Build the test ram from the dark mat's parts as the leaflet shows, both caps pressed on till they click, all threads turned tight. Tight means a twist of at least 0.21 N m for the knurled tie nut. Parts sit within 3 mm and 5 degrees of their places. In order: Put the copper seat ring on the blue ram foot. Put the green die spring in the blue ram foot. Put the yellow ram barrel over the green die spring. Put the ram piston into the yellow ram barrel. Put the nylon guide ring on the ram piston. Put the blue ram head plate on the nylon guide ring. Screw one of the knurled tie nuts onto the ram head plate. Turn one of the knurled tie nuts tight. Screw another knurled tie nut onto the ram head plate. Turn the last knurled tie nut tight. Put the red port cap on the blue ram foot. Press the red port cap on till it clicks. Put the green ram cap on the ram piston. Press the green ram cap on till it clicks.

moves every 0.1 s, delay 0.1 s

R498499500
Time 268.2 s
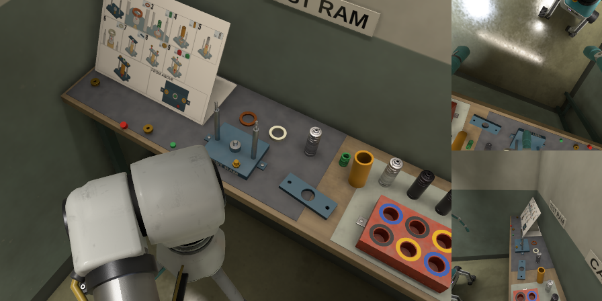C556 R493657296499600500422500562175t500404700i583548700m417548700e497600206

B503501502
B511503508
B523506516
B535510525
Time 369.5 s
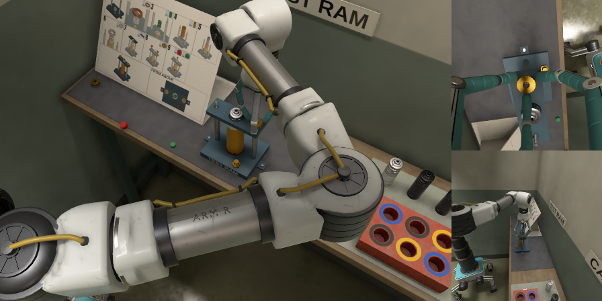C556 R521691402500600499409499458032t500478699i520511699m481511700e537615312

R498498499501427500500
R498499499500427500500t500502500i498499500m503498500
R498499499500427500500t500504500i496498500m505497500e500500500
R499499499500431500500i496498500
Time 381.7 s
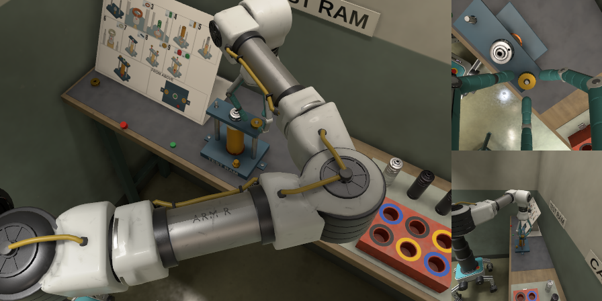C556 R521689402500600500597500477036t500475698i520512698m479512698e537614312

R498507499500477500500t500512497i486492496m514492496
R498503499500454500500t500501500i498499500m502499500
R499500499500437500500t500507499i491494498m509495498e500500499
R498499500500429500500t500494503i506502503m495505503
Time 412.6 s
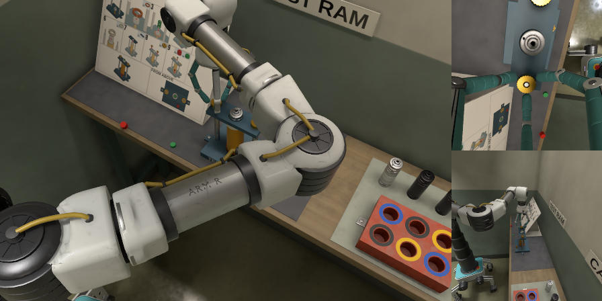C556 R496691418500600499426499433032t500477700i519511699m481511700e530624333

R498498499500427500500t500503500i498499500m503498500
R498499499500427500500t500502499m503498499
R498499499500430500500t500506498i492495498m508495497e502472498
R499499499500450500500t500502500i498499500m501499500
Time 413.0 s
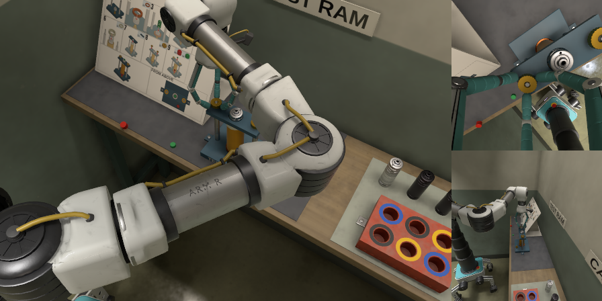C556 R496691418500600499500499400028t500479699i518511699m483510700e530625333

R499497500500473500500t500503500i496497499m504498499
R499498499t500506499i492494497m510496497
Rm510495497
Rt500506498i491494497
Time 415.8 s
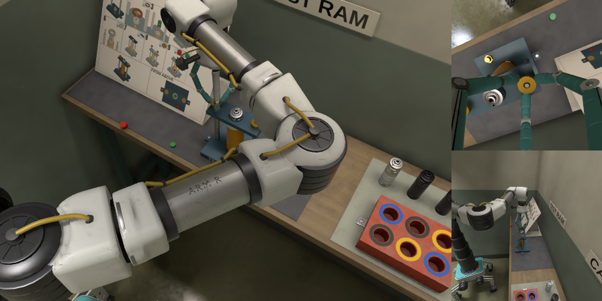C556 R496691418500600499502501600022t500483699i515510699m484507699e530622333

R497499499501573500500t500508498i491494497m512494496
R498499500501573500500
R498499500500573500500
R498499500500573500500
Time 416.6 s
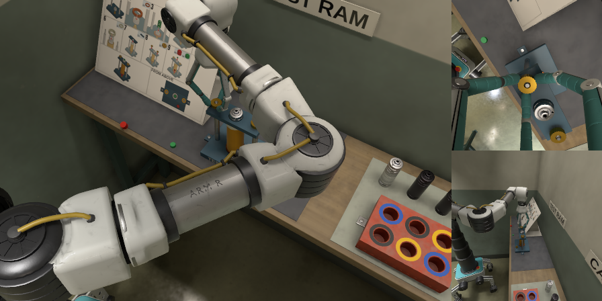C556 R496691418500600499599500489023t500483699i516510699m485508699e530625333

R498499500501527500500t500501500i498499500m502498500
R498498500501482500500t500499500i501500500m499500500
R498499500500447500500t500499500m499500500e502466498
R499499500500432500500t500498500i502500500m499501500
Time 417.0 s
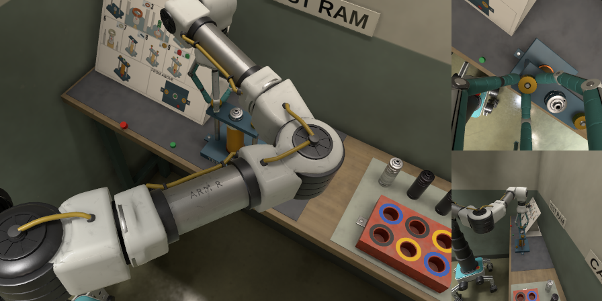C556 R496691418500600500594500465026t500482699i517511699m483508700e530626333

R500498499500428500500t500498500i501500500m499501500
R500498498500427500500t500498500
R499499499500427500500m501501499
R499499499499427500500
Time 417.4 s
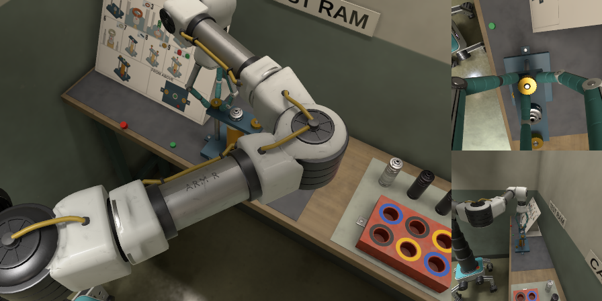C556 R496691418500600500590500544029t500480699i518511699m481509700e530618333

R498499499499427500500
R499498499500427500500
R499499499500427500500
R499499499500427500500
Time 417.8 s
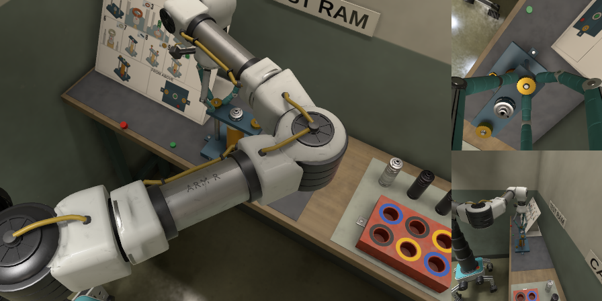C556 R496691418500600500528500596029t500480699i518511699m481510699e530620333

R498499499500427500500m499500500
R498498500500427500500t500499500i501500500m499501500
R498499500499427500500t500498500
R499498499499427500500
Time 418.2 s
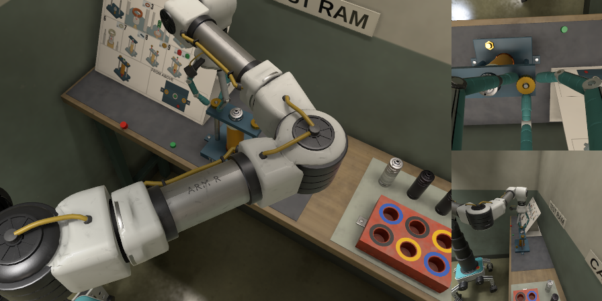C556 R496691418500600500448500585030t500479699i518511699m481511699e531621333

R499499499499427500500i501500500
R499499499500427500500
R499499499500427500500t500500501
R498498499500427500500
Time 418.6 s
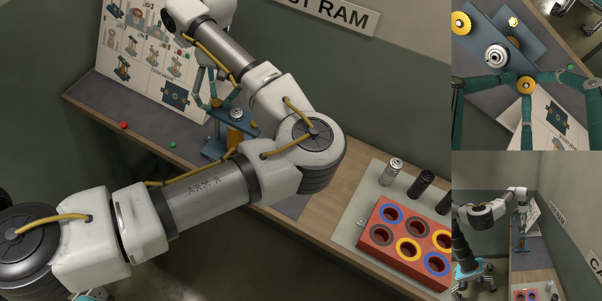C556 R496691418500600499402500519032t500478699i519511699m481511699e530622333

R498498499500427500500
R498499500500427500500
R498499500500427500500m500500501
R499499500500427500500
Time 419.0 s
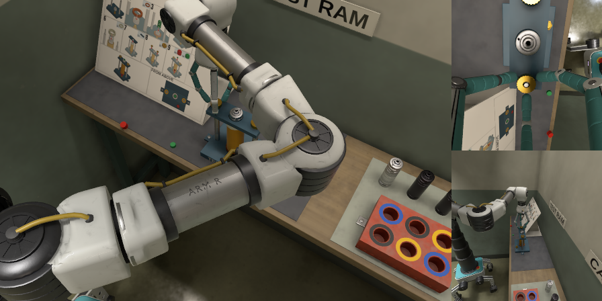C556 R496691418500600500420500440032t500478700i519511699m481511699e530624333

R499498499500427500500
R499498499500427500500t500503500i498499500m503499500
R499499499500427500500t500503499i497498499m504498499
R498499499500430500500t500507498i492495498m509495497
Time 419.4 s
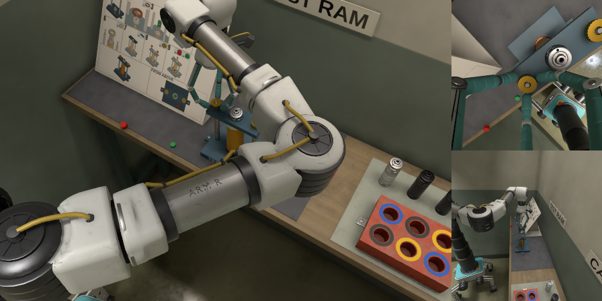C556 R496691418500600500490500400030t500479700i519511699m482511700e530625333

R498499499500450500500t500502500i498499500m501499500
R498498499500472500500t500503499i497497499m504498499
Rt500507498i492494497m510496497
Rt500510497i488491495m514493495
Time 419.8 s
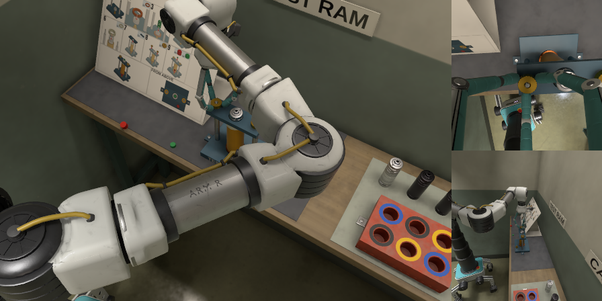C556 R496691418500600500543500410025t500482699i517511699m484508699e530625333

hold
Ri488491496m513495496
R499498500500513500500t500510497i487490495m514494495
R499498500500535500500i487489495
R499499500500556500500
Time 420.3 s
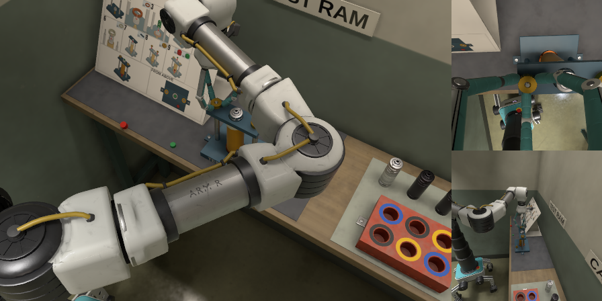C556 R496691418500600500542500409023t500483699i516510699m485508699e530625333

R499499499500567500500i486491495
R499499499500571499500i485493495m512491495e501499498
R499498499500573499500
R499498499500573499500
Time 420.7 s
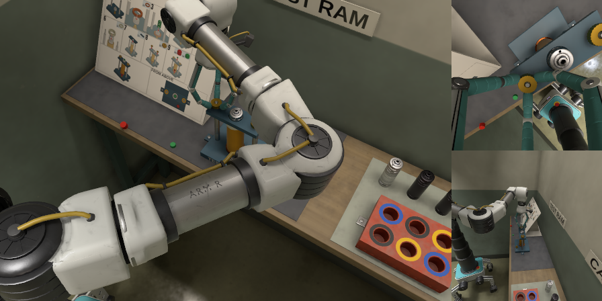C556 R496691418500600500476500403022t500483699i517508699m487509699e530626333

R499498499500573500500
R498499499500573500500i485494495m511492496
R498499498500573500500e501501497
R498499498500573499500
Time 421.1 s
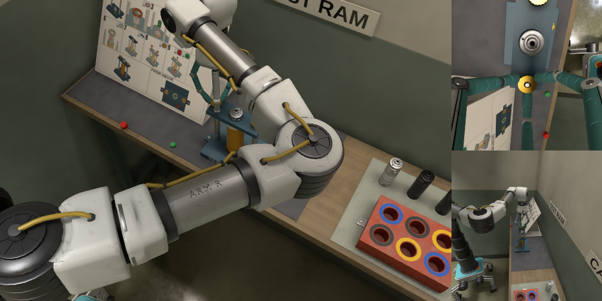C556 R496691418500600500412500453022t500483699i517509699m486509699e530626333

R498498498500573499500
R497499499500573499500e500501500
R497499499500573500500
R497498499500573500500i487494496
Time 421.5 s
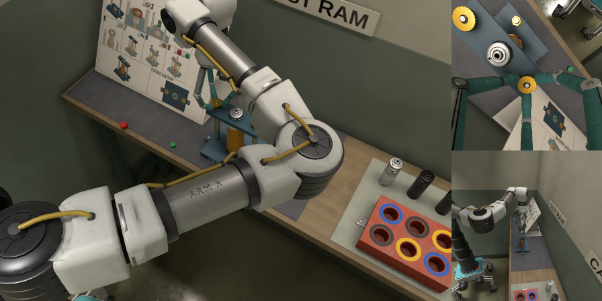C556 R496691418500600500406500533022t500482699i516509698m485508699e530627333

R497498499500573500500e501499498
R497499499500573500500
R497499499500573500500
R497499499501574500500
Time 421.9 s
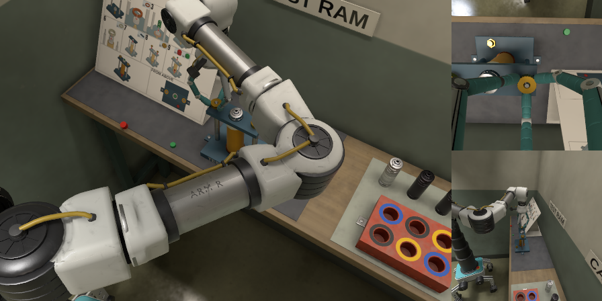C556 R496691418500600499461501592022t500482699i516509698m485508699e530626333

R497499500500574500500
R497498500500573499500e500500500
R497499500500573500500
R497498500500573499500
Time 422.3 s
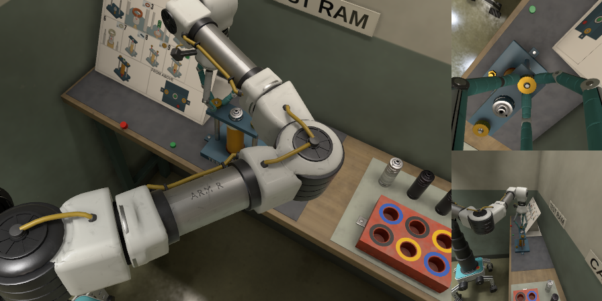C556 R496692418500600499543501590022t500483699i515510698m485508699e530627333

R497499500501573500500t500509497i489494496
R498499500501573499500e501502497
R498499500501573500500
R498498500500573500500i488493496m513492495
